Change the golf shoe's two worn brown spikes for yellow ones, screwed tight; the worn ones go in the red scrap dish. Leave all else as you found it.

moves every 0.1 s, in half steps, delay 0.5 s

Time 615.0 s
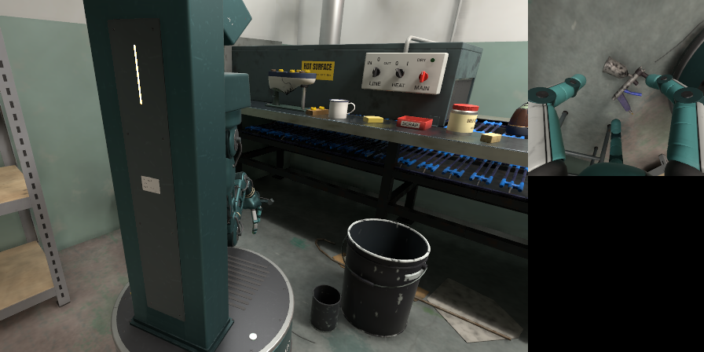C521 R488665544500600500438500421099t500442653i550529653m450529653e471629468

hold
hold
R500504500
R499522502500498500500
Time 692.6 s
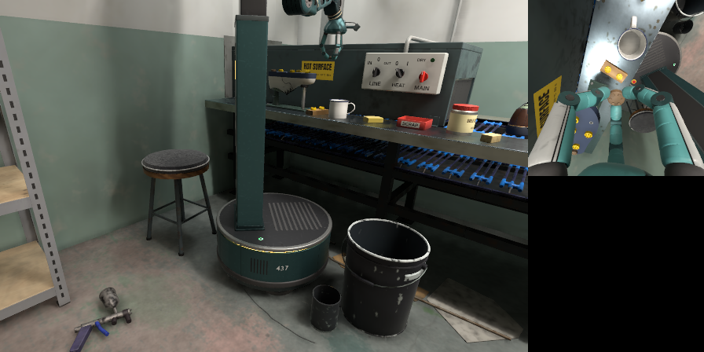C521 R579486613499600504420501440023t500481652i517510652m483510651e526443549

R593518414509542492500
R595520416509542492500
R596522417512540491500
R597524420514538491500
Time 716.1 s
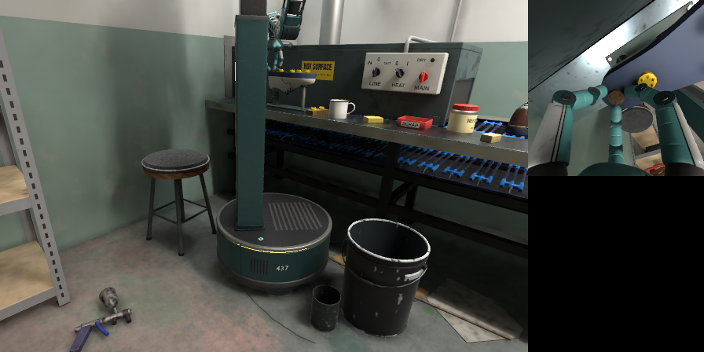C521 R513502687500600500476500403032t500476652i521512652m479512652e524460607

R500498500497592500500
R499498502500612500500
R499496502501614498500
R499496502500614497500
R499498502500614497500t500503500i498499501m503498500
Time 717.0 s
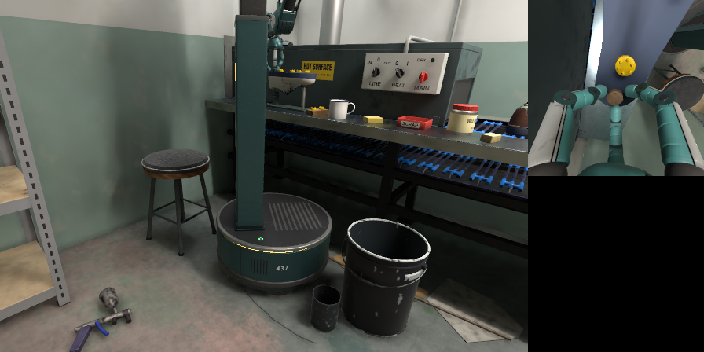C521 R513502686499600500417499445033t500475653i521512652m479512653e519453615

R498502499500458500500t500510496i489493495m512493494
R498500499502412501500t500505498i493496497m508495497
R498500499502390501500t500505498
R498500499500384500500t500507498i492496497m509495496
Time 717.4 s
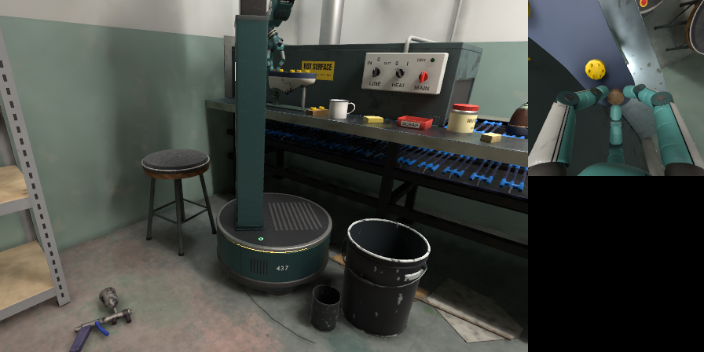C521 R513502687499600500403499523027t500478653i519511653m481511653e515439628

R498502499500384500500t500508497i491495496m511494495
R498502499500384500500t500506498i493496497m508495496
R500502497502384501500t500502499i498499499m503498499
R500500497502400501500t500499500i501500500m499500500
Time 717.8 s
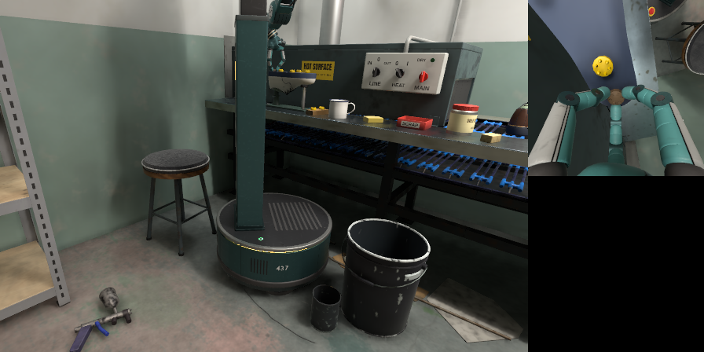C521 R513502687499600500400499492023t500481652i517510651m483510652e516443624

R500500497502476501500t500499500i501501500m498501500
R498500499502560501500t500498500i502501500m498501500
R498498499500604500500i502501500m498501500
R499496502500614497500t500499499
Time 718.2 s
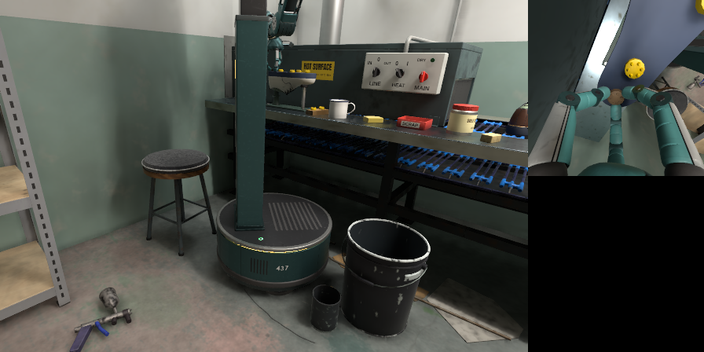C521 R513502687500600499431499427022t500481652i517510652m483510652e520455613

R499498502501614498500
R500500503501614498500t500503500i499499501m502499500
R502500501500614500500t500501500i499499500m502499499
R502500501500606500500t500504499i495497498m507496498
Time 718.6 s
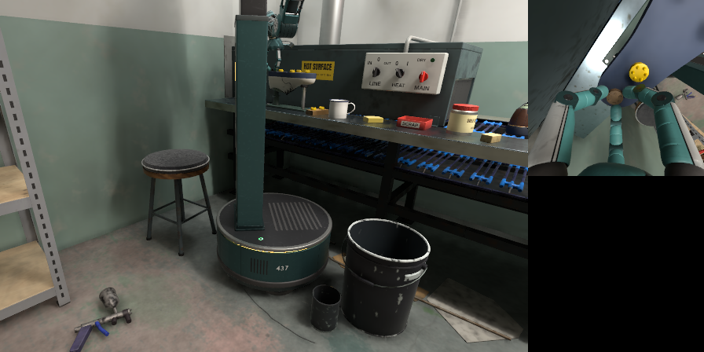C521 R513502686499600499438499421028t500477653i518511652m481511652e522458610

R501502498498566499500t500508497i490494495m511494495
R501500498498516499500t500508497m511494495
R500500500500458500500t500505498i493496497m508495496
R500502500500412503500t500503498i495497498m506496497
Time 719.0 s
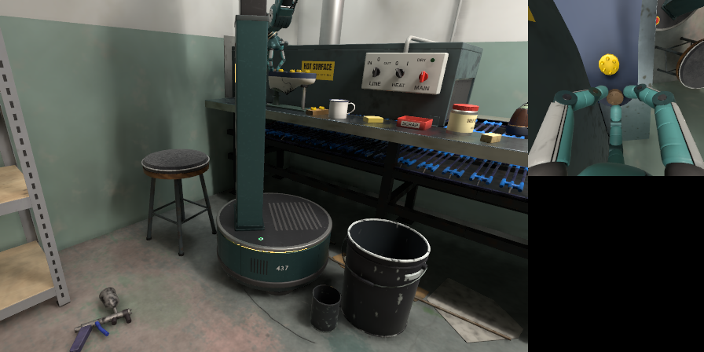C521 R513502687500600500400500494028t500478652i519511652m481511652e516447621

R501500498502390501500t500504498
R501500498500384500500t500506498i493496497m507496497
R500502500500384500500i492495497m509495496
R500502500502384501500t500505498i494496497m507496497
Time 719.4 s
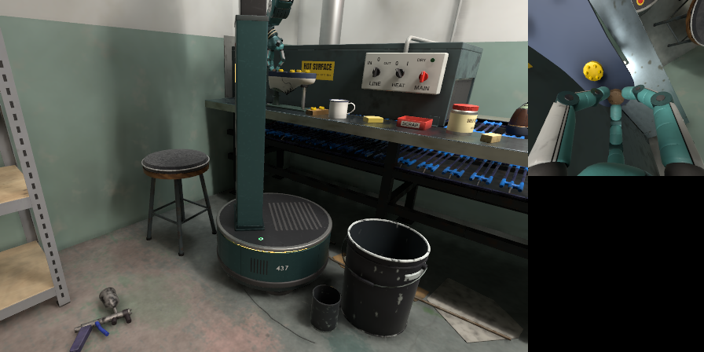C521 R513502687500600500405500532023t500480651i516509651m483510652e515436630

R500500497502386501500t500501499i498499499m502499499
R501500498503394500500t500499500i501500500m499500500
R500502500503432500500t500499500m499501500
R500502500502474501500t500499500i502501500m499501500
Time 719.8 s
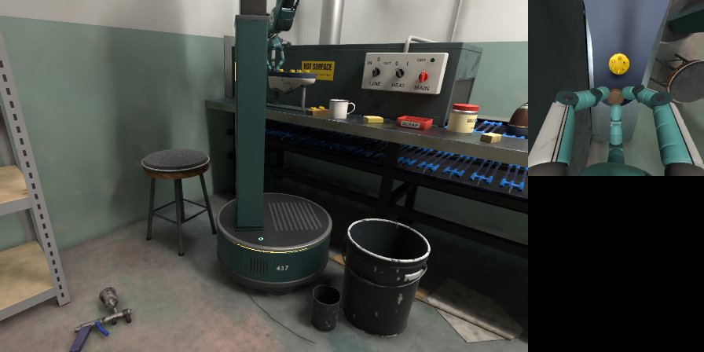C521 R513502687499600499413499452023t500480651i516509651m483510651e517450618

hold
hold
hold
hold
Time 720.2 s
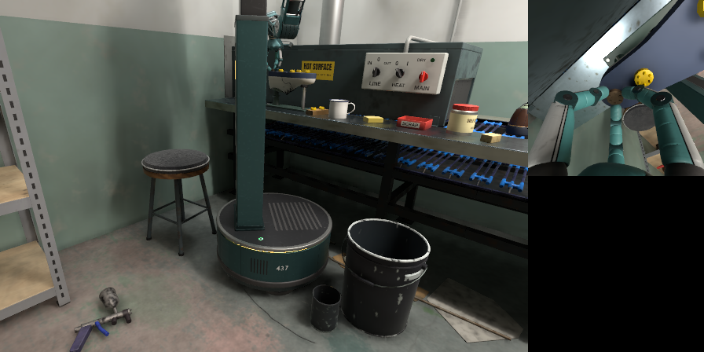C521 R513502687500600499465499406025t500479652i517510651m482510652e523459609

R500498500500546500500i501501500m499501500
R500496500500592500500t500499501i502501501m498501501
R497496500500612500500
R499496502500614500500t500499501i502501501
R499498502501614498500t500499500
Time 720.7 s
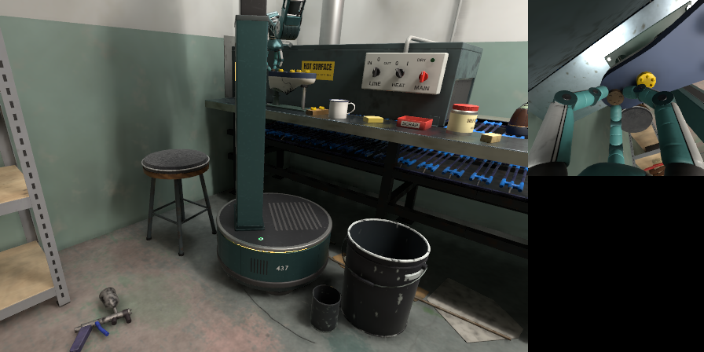C521 R513502687500600499476500403027t500478652i518511651m481511652e524460607

R500500503500614497500t500503500i498499500m502499500
R499500502498614499500t500503499i498499499m503498499
R502500501500606500500t500506498i493496497m507496497
R503502500500566500500t500501500i500500501m501500500
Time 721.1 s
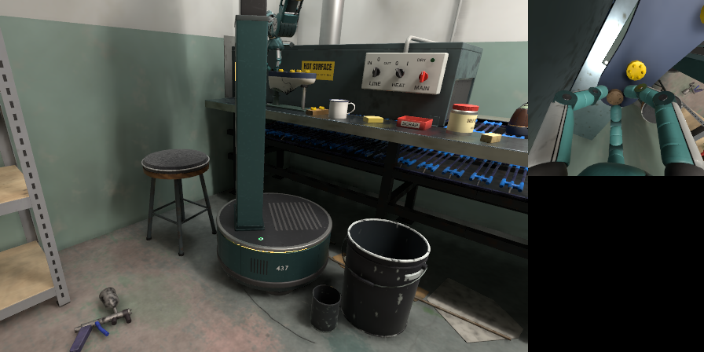C521 R513502686499600499438499421030t500477652i520511652m480512652e520456612

R501500498498516499500t500503499i498499499m503498499
R498500499500458500500t500505498i493496497m507496497
R498502499502412501500t500508497i489494495m510494495
R500502497500390500500i491495496
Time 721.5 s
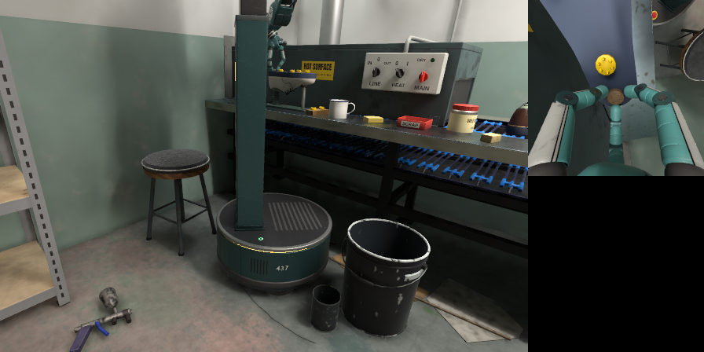C521 R513502687500600500400500505028t500478652i519511652m481511652e515443625

R501502498500384500500
R501502498500384500500
R501502498502384501500t500505498i494497497m507496497
R500502497502384501500t500502499i498499499m502499499
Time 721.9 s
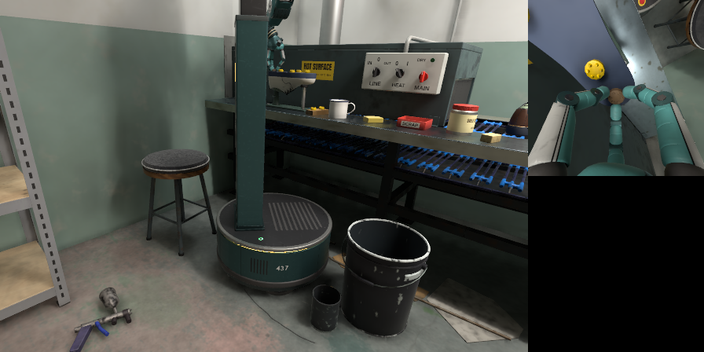C521 R513502687500600500402500521024t500480652i518510651m483510652e515439628

R501500498503400500500t500499500i501500500m499500500
R501500498503478500500t500499500m499501500
R500500500500562500500t500498500i502501500m499501500
R497498500500604500500
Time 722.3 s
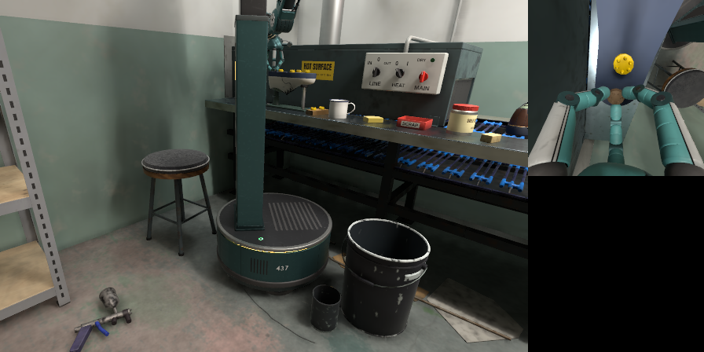C521 R513502687499600499412499452022t500481652i517510651m483510651e519453615

R499496502500614500500m499500500
R499498502500614500500
R502500501500614500500t500502500i500500501m501500501
R502500501500612500500t500503500i498499501m502499501
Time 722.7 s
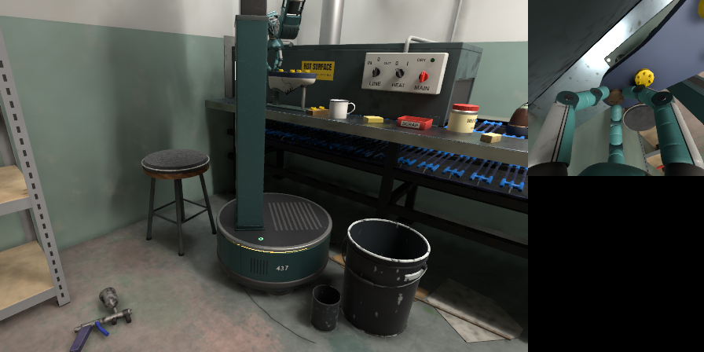C521 R513502687500600500461500408025t500479652i517510651m482511652e523459608

R502500501498606499500t500501500i500500501m500500501
R500500500498568499500t500503499i496498499m505497498
R501500498498518499500t500506498i493496497m509495496
R498502499500456500500t500507497i492495496m509495495
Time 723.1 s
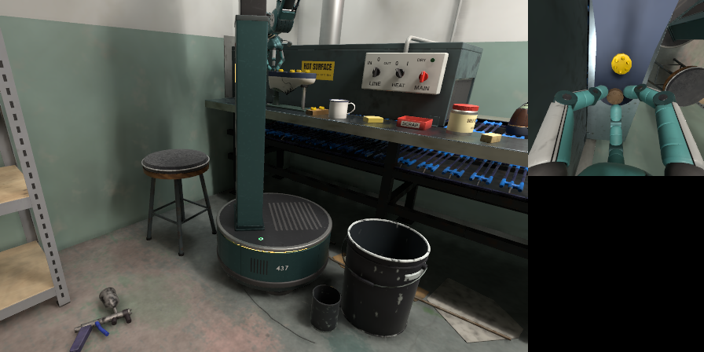C521 R513502687499600500407499464028t500477652i519511651m481511652e517450618

R498502499502410501500t500504498i494497497m506496497
R498500499502390501500t500505498
R500500497500384500500t500506498i493496497m507496497
R500502497500384500500t500507497i492495496m509495496
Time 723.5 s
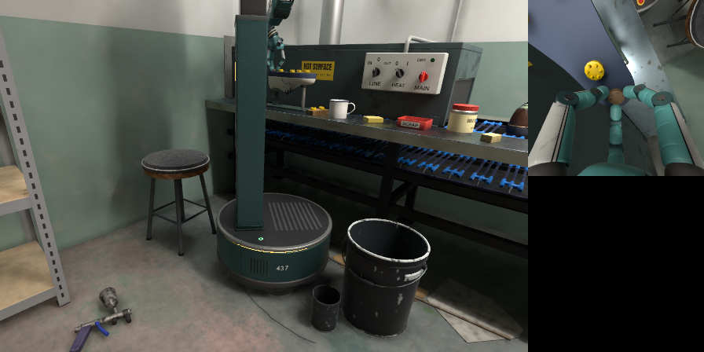C521 R513502687500600500405500532026t500479652i518511652m482510653e515436630

R500502497502384501500t500505498i494496497m507496497
R500502497503384500500t500502499i498499499m502499499
R500500497503392500500t500499500i501500500m499500500
R501500498503432500500t500499500i501501500m499501500
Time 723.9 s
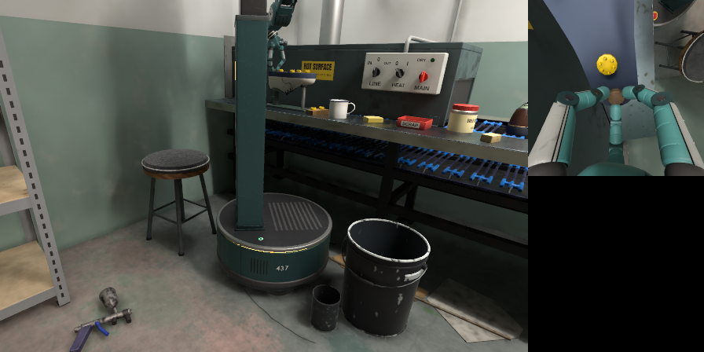C521 R513502687499600500400499492023t500480652i517510652m483510652e516447621

R500502500502474501500t500498500i502501500m498501500
Ri502501500
hold
Rt500499500i501501500m498501500
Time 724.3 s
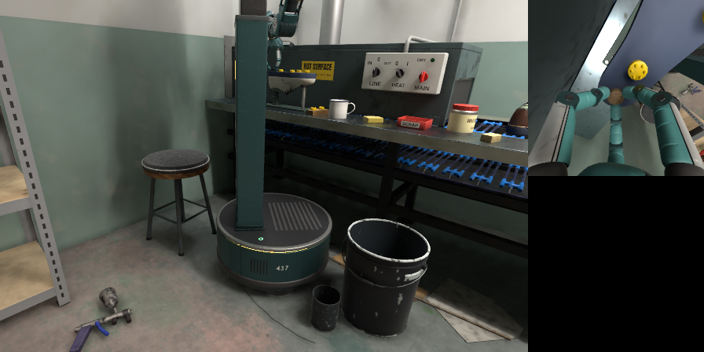C521 R513502687500600499448499415023t500480652i517510651m483510652e522458610

Rt500499500
R500498500500524500500t500499500i502501500
R500498500500568500500i502501501
R500496500500600500500t500499501
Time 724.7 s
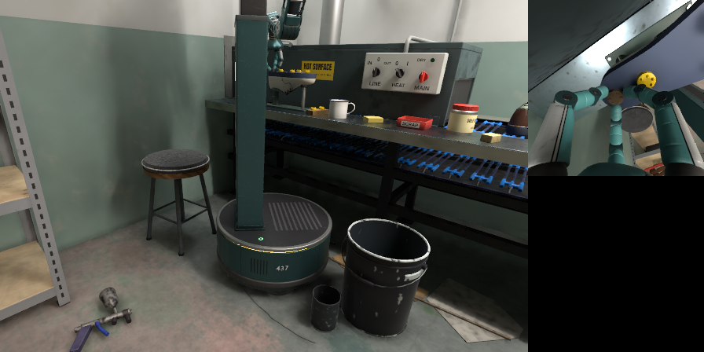C521 R513502687500600500476500403027t500478652i519511652m481511652e524460607

R499496502498612499500
R499496502498614499500
R499498502501614498500
R500502500501614498500t500505500i496497500m504498501
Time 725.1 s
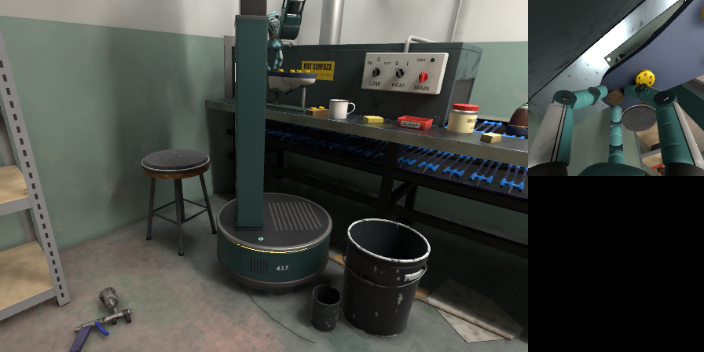C521 R513502687499600500463500407031t500476652i521512652m479512652e524460608

R500502500500614500500
R502500501498588499500t500502499i498499499m501499499
R503500500498544499500t500505498i495497498m505497497
R501502498500486500500t500508497i492495496m508495496
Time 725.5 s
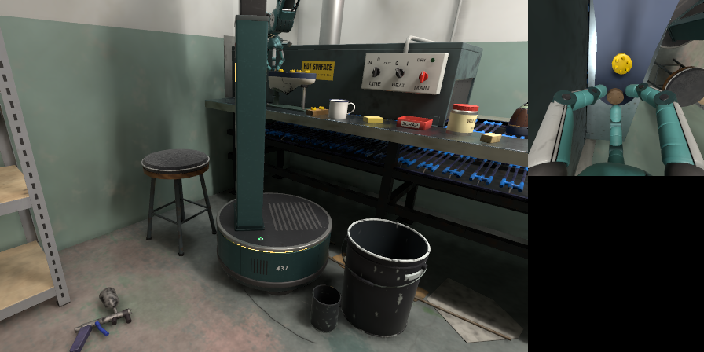C521 R513501687499600500407499463033t500475653i522513652m479512652e518452616

R498502499500430503500t500506498i493496497m507496497
R498500499499398502500t500505498i493496497m507496497
R498500499500386500500t500506497i492495496
R498502499501384498500t500507497i491495496m509495496
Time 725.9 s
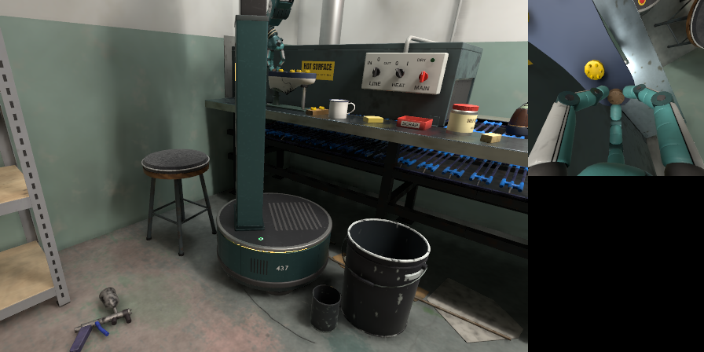C521 R513502687500600500405500532026t500479652i518511652m482511652e515437629

R500500497503384500500t500508497
R500500497502384501500t500504499i495497498m505497498
R501502498502384501500t500501500i501500500m499500500
R501500498503436500500t500499500
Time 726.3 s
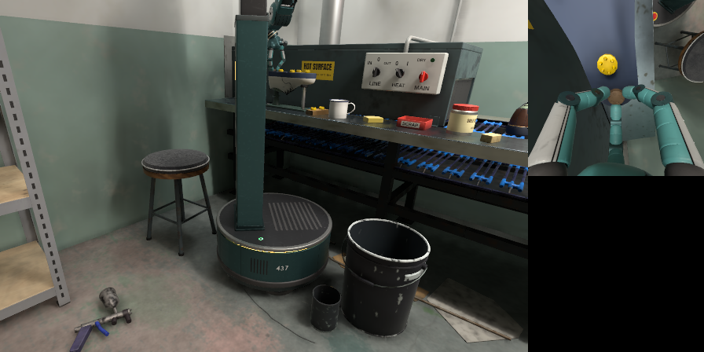C521 R513502687499600500400499492023t500481652i517510652m483510652e516445623

R501498498500524500500t500498500i502501500m498501500
R498498499500588500500t500498500i502501500m499501500
R499498502500610500500t500499499m499501500
R499498502500614500500t500499499
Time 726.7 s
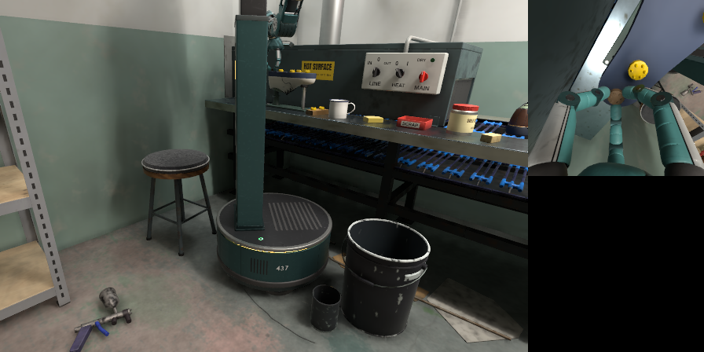C521 R513502687500600499448499414023t500480652i517510652m483510652e521457611

R500498500500614500500
R500500500501614498500t500501500i499500500
R500502503498614499500t500503500i497498499m504498499
R502502501498588499500t500500501i499500501m501499501
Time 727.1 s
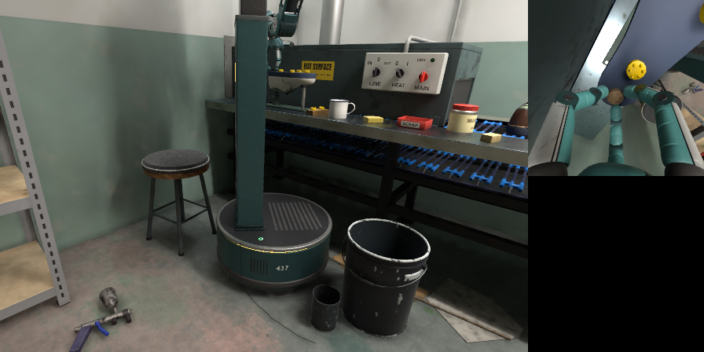C521 R513501687500600500430499429028t500478653i519511652m481511652e521457611

R503500500498544499500t500499500i500500501m501500500
R501502498500486500500t500503499i496498498m504498498
R498500499502430501500t500508497i490494495m510494495
R500500497502398501500t500509497i489494495m510494495
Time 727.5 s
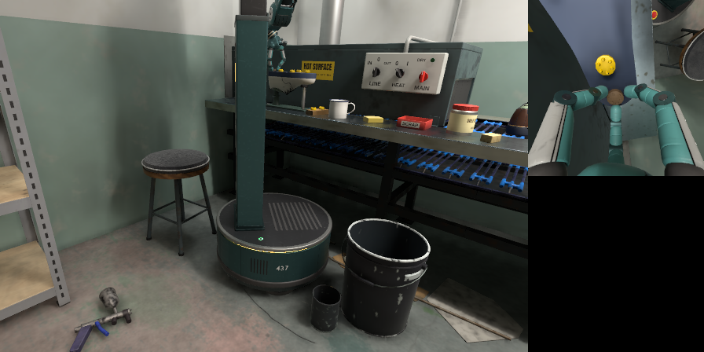C521 R513502687500600500400499504029t500478652i519511652m480511652e516445623

R500500497500388500500m509495496
R501500498500386500500
R501500498501384498500
R501500498503386500500t500503499i495497498m504497498
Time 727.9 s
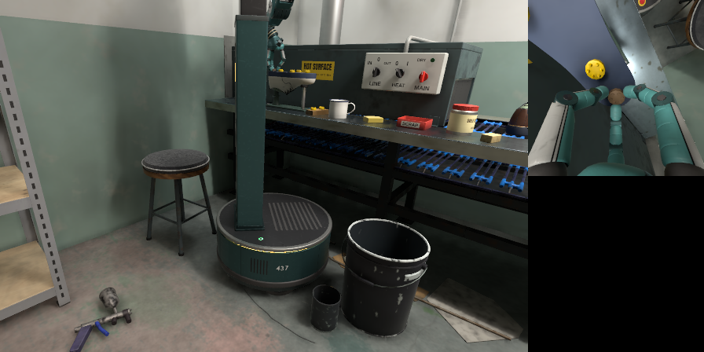C521 R513502687500600500402500521025t500479652i518511652m483510651e515437629

R501500498502386501500t500499500i499500500m501500500
R501500498502410501500i501500500m499500500
R502500501502456501500t500499500i502501500m499501500
R500500500502488501500t500499500m499501500
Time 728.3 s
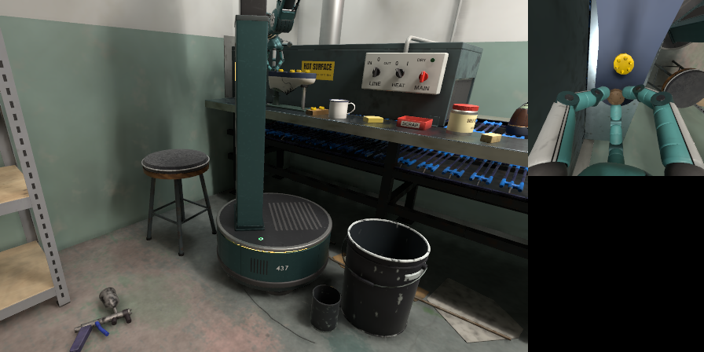C521 R513502687499600499418499443023t500480652i517510651m483510651e518452616

hold
hold
R500500500499546502500
R500498500497594500500t500499500i501501500m499501500
